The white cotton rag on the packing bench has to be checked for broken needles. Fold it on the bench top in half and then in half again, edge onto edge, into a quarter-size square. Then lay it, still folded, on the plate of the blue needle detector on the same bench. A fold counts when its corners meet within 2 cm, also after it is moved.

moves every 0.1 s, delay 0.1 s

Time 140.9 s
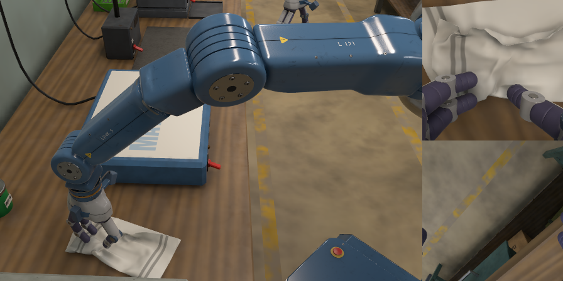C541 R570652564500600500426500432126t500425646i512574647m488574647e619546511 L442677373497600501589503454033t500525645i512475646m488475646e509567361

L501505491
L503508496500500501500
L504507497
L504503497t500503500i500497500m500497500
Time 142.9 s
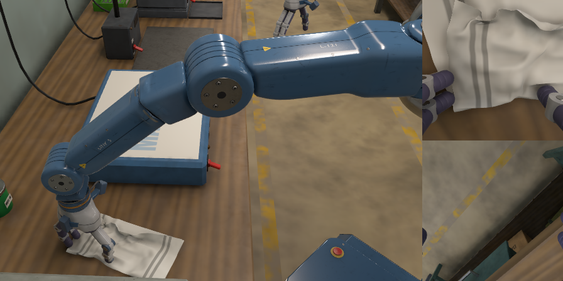C541 R571652564500600500426500432126t500425646i512574647m488574647e619546511 L436683372498600501588502453082t500553645i512454646m488454646e507578371

Lt500497500
Lt500497500
L505491497t500497500
L505485497
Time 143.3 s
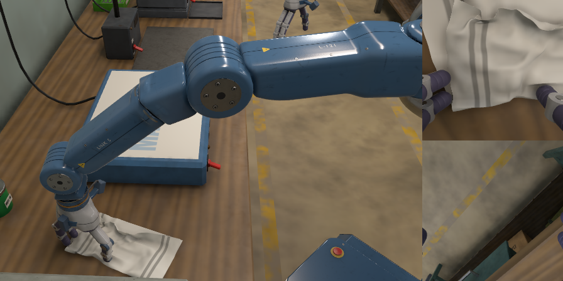C541 R571652564500600500426500432126t500425646i512574647m488574647e619546511 L436683373498600501588502453083t500552645i512452646m488451646e507579371

L505478496
L506475496499499500500
L506481497t500501500
L506490497
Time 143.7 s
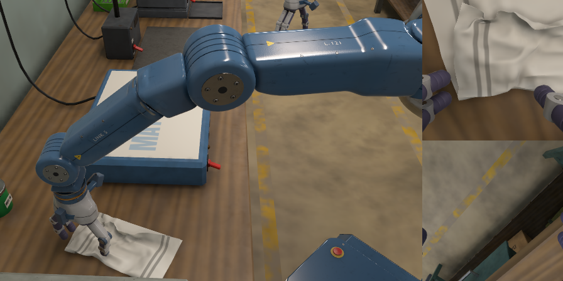C541 R570652564500600500426500432126t500425646i512574647m488574647e619546511 L435677373498600501588502453081t500550645i512452646m488451646e507573368

hold
hold
L507495498500507500500t500494500i500507500m500506500
L509493499500515500500t500488500i500513500m500512500
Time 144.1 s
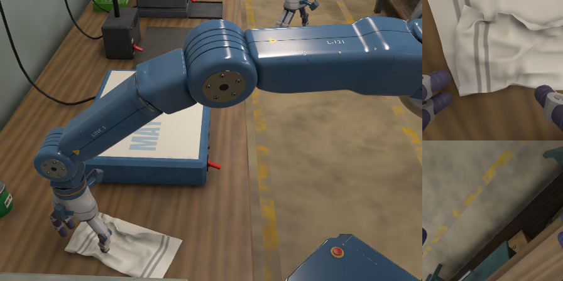C541 R570652564500600500426500432126t500425646i512574647m488574647e619546511 L436675373498600501588502452082t500550645i512452646m488451646e508571367

L509492500499519500500t500488500m500512500
L510493500499520500500i500512500m500512500
L510493500499519500500t500489500i500512500m500512500
L510493499499519500500t500489500i500512500m500512500
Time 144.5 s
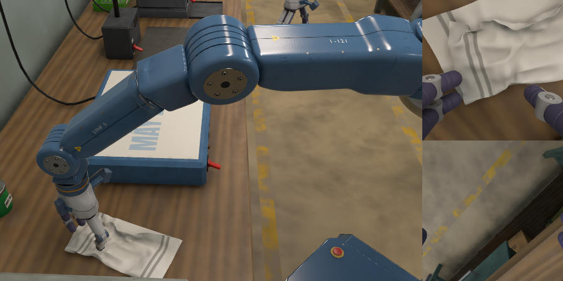C541 R571652564500600500426500432126t500425646i512574647m488574647e619546511 L437674374498600501573502432059t500539645i512464646m488463646e508569366

L509493500500519500500t500488500i500511500m500512500
L509493500500519500500t500493500i500505500m500505500
L510493500499518500500t500495500i500504500m500505500
L510493500499518500500m500502500
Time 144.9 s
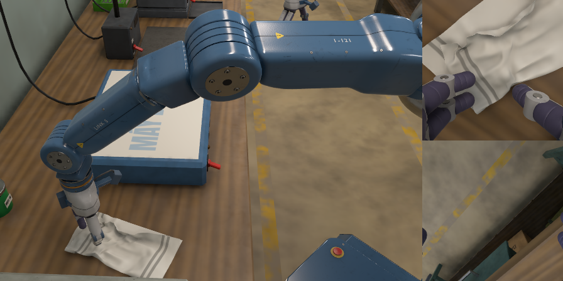C541 R570652564500600500426500432126t500425646i512574647m488574647e619546511 L439673376499600502551502414034t500527645i512476646m488475647e509567364

L510493499499519500500t500490497i500508498m500508498
L509493499500519500500t500496499i500503499m500503499
L510493499500518500500t500489497i500507498m500508498
L510493500499518500500t500503501i500497501m500497501
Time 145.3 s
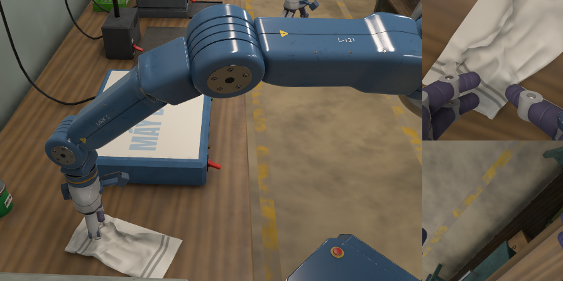C541 R570652564500600500426500432126t500425646i512574647m488574647e619546511 L441672377499600502522502402022t500520644i512481645m488481645e509564362

L510493500499519500500
L509493500499519500500t500506502
L510493499499519500500
L509493499499517500500
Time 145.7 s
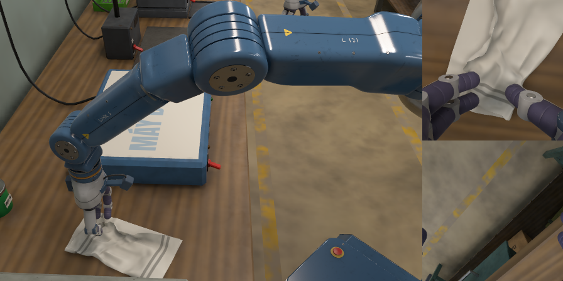C541 R570652564500600500426500432126t500425646i512574647m488574647e619546511 L443670379499600501497501400026t500522645i512479646m488479646e510563361

L508494497500510500500
L506495496500504500500
hold
hold
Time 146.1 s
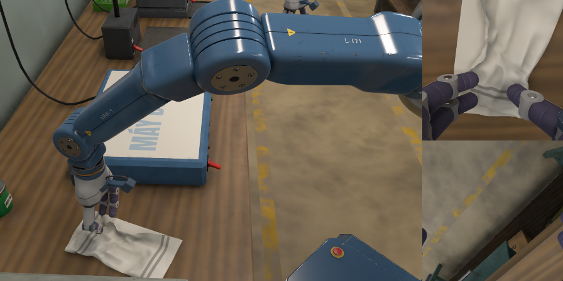C541 R571652564500600500426500432126t500425646i512574647m488574647e619546511 L444670380499600501479501402028t500523645i512478646m488478646e510562360

L505504488503497499500t500495500i500504500m500504500
L505513480506494498500
L504517475508493499500m500505500
L503516477507495500500t500497500i500504500m500504500
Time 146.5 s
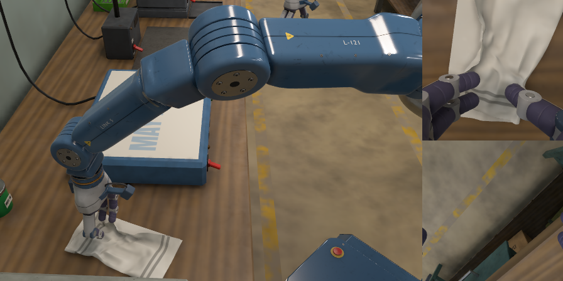C541 R571652564500600500426500432126t500425646i512574647m488574647e619546511 L444673377501600506483506402022t500520645i512481646m488480646e510565359

L504513485504497500500t500494498i500504499m500504499
L504511493t500499500i500502500m500502500
L504507498t500493497i500505498m500506498
L504504498t500491497i500507498m500508498
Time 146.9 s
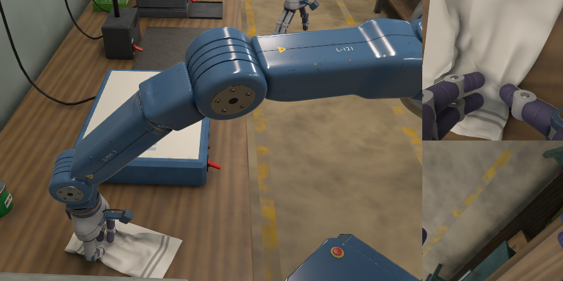C541 R570652564500600500426500432126t500425646i512574647m488574647e619546511 L444681371501599513488513402014t500515645i512485646m488484646e509572361

L505499499t500494498i500504499m500505499
L505497499t500505501i500496501m500496501
L505495499499499500500t500513503i500490502m500490502
L505495500m500490502
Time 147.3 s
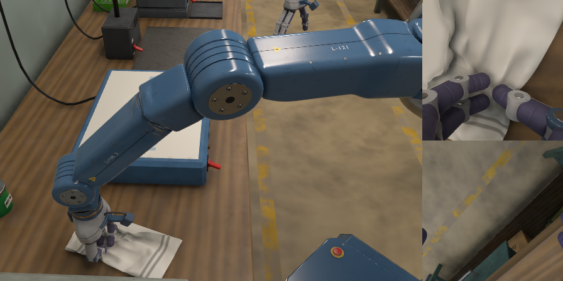C541 R570652564500600500426500432126t500425646i512574647m488574647e619546511 L444683372501599513488513402007t500511643i512487645m488488645e509572362

L505495501498499500500t500513502i500491501m500490501
L505497500t500511502i500494501
L505497499498500501500t500513501i500494500m500493500
L504497499498500501500t500513501i500494500m500494500
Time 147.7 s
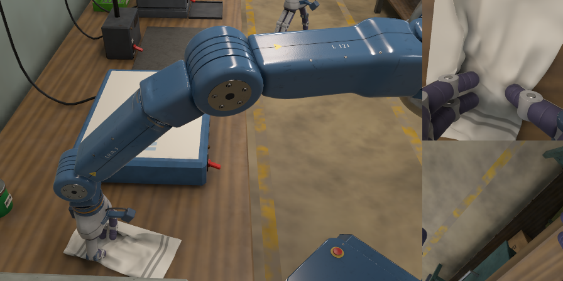C541 R571652564500600500426500432126t500425646i512574647m488574647e619546511 L444682374501599511488511401028t500523645i512477647m488477647e509571362

L504497499t500513501i500494500m500495500
L505498500498499500500t500513501i500493500m500494500
L505498500t500511501
L505498499t500511500i500494500m500494500
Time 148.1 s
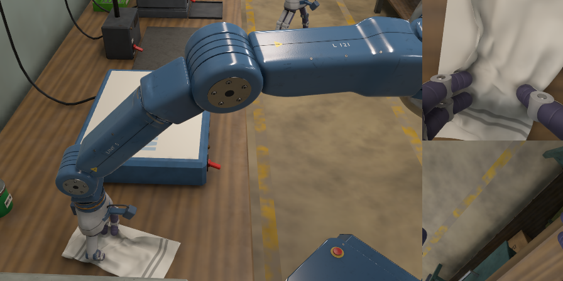C541 R571652564500600500426500432126t500425646i512574647m488574647e619546511 L444682375500600509488509401045t500533645i512472646m488472647e508571363

L505498498499500500500
L504498498t500509500i500495500m500494500
L504498499t500506500
L505498499499499500500t500506500i500494500m500494500
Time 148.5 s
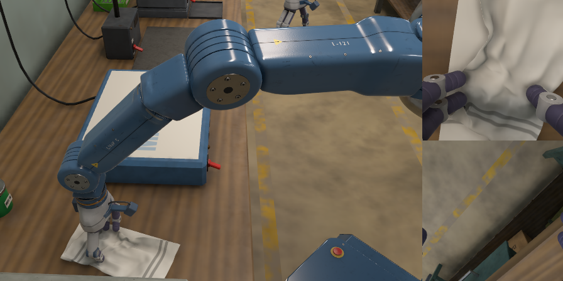C541 R571652564500600500426500432126t500425646i512574647m488574647e619546511 L444682376500600507488507401060t500543645i512466646m488466647e508570364

L505498499
L505497499t500505500i500494500m500494500
L505497499t500503500m500496500
L505497499t500504500i500495500m500494500
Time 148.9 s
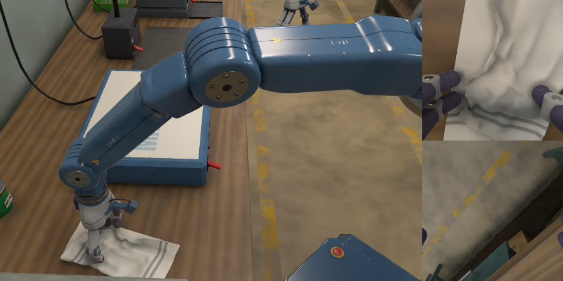C541 R571652564500600500426500432126t500425646i512574647m488574647e619546511 L445683378500600506488506401071t500548645i512460646m488460647e508570365

L505497500499500500500t500502501i500496500m500496500
L505497500t500503501i500494500m500495500
L504497499m500496500
L504497499t500503500i500494500m500494500
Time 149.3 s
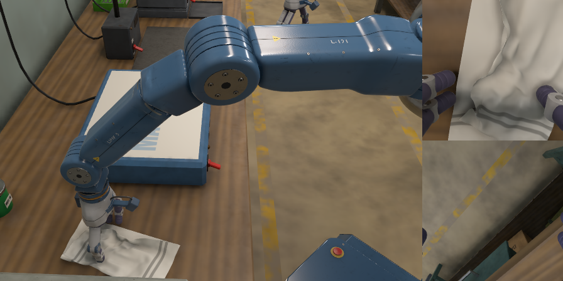C541 R571652564500600500426500432126t500425646i512574647m488574647e619546511 L445683379500600505488505401080t500553645i512455647m488455647e508569366

L504497499t500501500m500496500
L505497499499499500500
Lt500498500
L504496497
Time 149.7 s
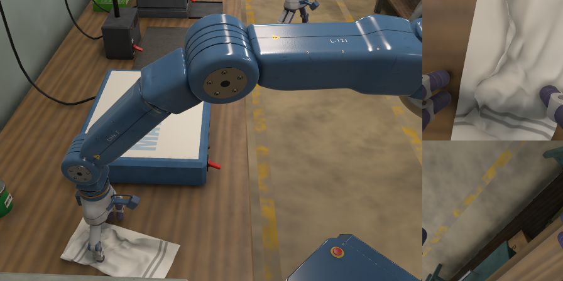C541 R571652564500600500426500432126t500425646i512574647m488574647e619546511 L445683380500600504488504401088t500555645i512450647m488450647e508569367

L504491497t500497500
L504486497
L505478496t500498500
L505474495500498500500t500493500i500506500m500506500
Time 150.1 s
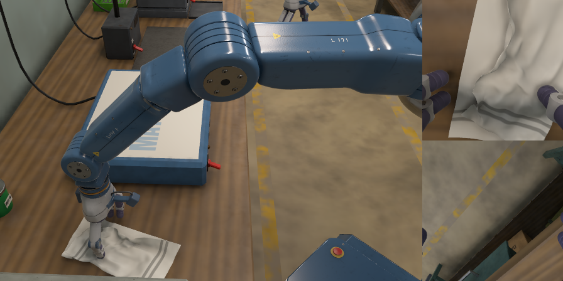C541 R570652564500600500426500432126t500425646i512574647m488574647e619546511 L445680381500600505488505401086t500553645i512450647m488450647e509566364

L505478497499492500500t500488500i500512500m500512500
L504486498498486500500t500489500i500512500
L504490500498482499500t500492500i500512500m500512500
L503490501499481499500t500495500i500505500m500505500
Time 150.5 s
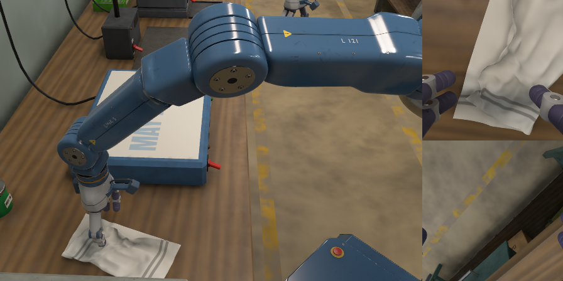C541 R571652564500600500426500432126t500425646i512574647m488574647e619546511 L445674381499600504498504400067t500543645i512459647m488459647e510563361

L504490500499481500500i500505500m500505500
L505490499498481500500t500496500m500502500
L504490499498481500500t500498500m500503500
L504490500498483500500t500489499i500508499m500509499
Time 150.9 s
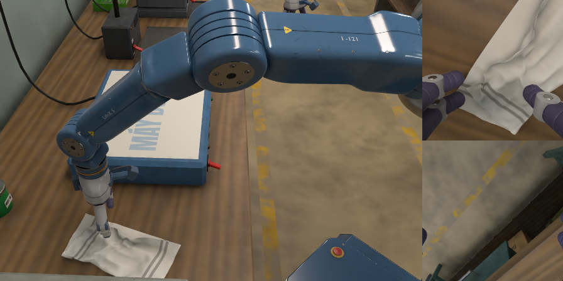C541 R571652564500600500426500432126t500425646i512574647m488574647e619546511 L445671383499600502529502404055t500538645i512465647m488465647e510561362

L504493499499488500500t500496500i500503500m500503500
Lt500499500i500499500m500499500
L505496495
hold
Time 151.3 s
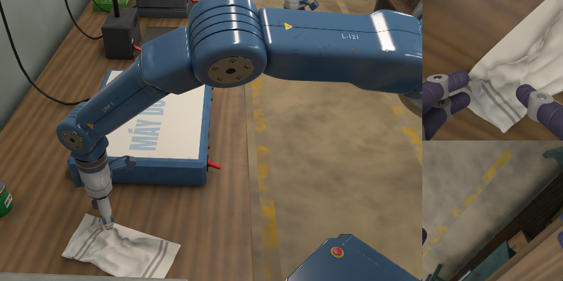C541 R570652564500600500426500432126t500425646i512574647m488574647e619546511 L444670384499600501541501409046t500532645i512469646m488470647e510561363

L505496495
L505497495499499500500t500506500i500494500m500494500
L506499494499493500500t500518500i500483500m500482500
L507502492500486500500t500520500i500480500m500479500
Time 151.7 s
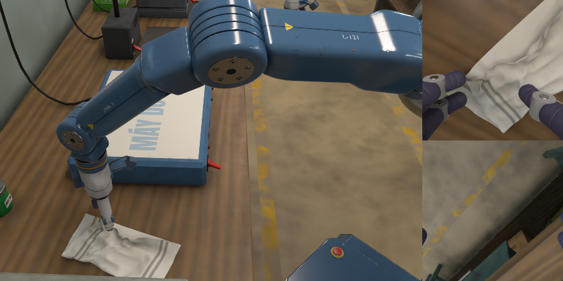C541 R570652564500600500426500432126t500425646i512574647m488574647e619546511 L445670384499600501542501409056t500537645i512464647m488465647e510561363

L507504490500482500500
L507504490500482500500
L507503491500482501500t500503500
L508503492500483501500
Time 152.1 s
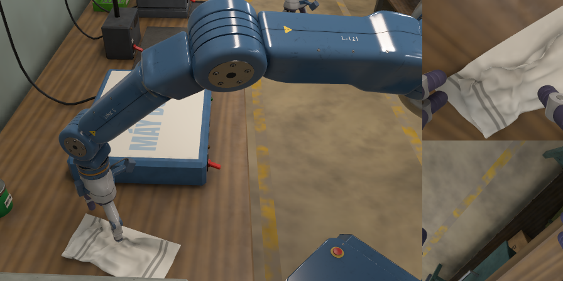C541 R570652564500600500426500432126t500425646i512574647m488574647e619546511 L445673382499600501561502421091t500554645i512447647m488446647e510562362

L508503491500483500500
L508503491500483500500
L507503491500482500500
L507504491500483500500
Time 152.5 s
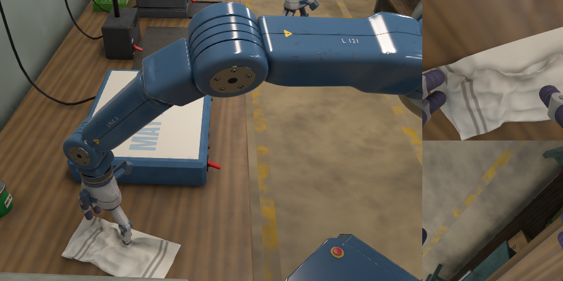C541 R570652564500600500426500432126t500425646i512574647m488574647e619546511 L447676380498600501580502440093t500555645i512446647m488446647e510564360

L506508493500489500500
L505511496
L505510497
L504505497499500501500t500502500i500498500m500498500
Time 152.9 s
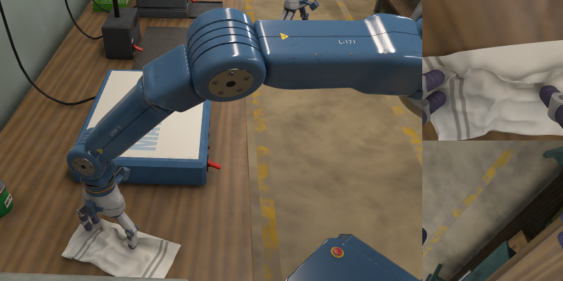C541 R571652564500600500426500432126t500425646i512574647m488574647e619546511 L447682379498600502587502451093t500555645i512446647m488446647e509567364

L503500497
L503497497t500504500i500496500m500496500
L502497497500501500500
L502497498t500505500i500495500m500496500
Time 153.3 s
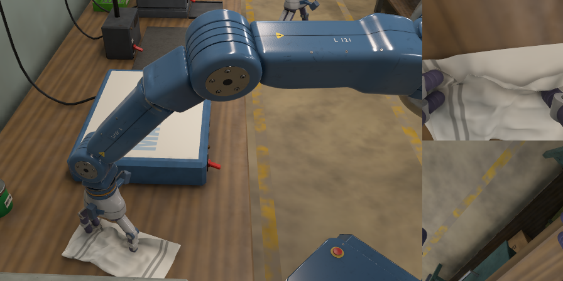C541 R571652564500600500426500432126t500425646i512574647m488574647e619546511 L447683380498600501587503451097t500558645i512444647m488444647e508567365

L502497498t500505500
L502497498t500506500i500495500m500496500
L502497498i500497500
L502497497500501501500t500505500i500496500m500495500
